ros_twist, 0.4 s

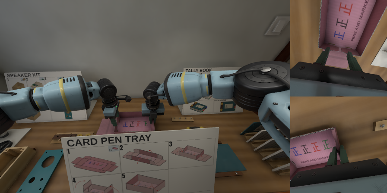R 555 -66 823, 0 -4 -100, -2 -100 4, 10. L 563 140 842, 1 -1 -100, -100 2 -1, 55. Base. Camera 212 -4 1280, 78 -4 -63, -5 -100 0

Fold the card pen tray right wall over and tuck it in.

right_twist: {linear: {x: 0.000, y: 0.000, z: -0.010}, angular: {x: -0.33, y: 0.00, z: 0.00}}
right_gripper: {position: 0.005}
left_twist: {linear: {x: -0.003, y: 0.010, z: 0.050}, angular: {x: 0.00, y: -0.01, z: 0.17}}
left_gripper: {position: 0.056}
cmd_vel: {linear: {x: 0.000, y: 0.000}, angular: {z: 0.000}}
